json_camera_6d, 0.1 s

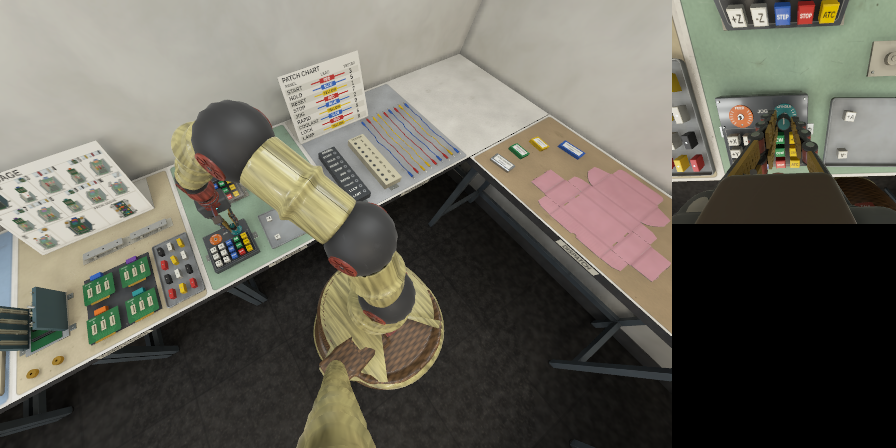R -404 0 901, -1 46 89, 85 -46 24, 22. Camera 885, 1 -45 -89
{"arm": {"position": [-0.404, 0.000, 0.901], "rotation": [-0.519, -0.761, 0.389, 0.855, -0.459, 0.241], "gripper": 0.022}}

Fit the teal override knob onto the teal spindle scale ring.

{"arm": {"position": [-0.404, 0.002, 0.903], "rotation": [-0.519, -0.761, 0.389, 0.855, -0.460, 0.241], "gripper": 0.016}}
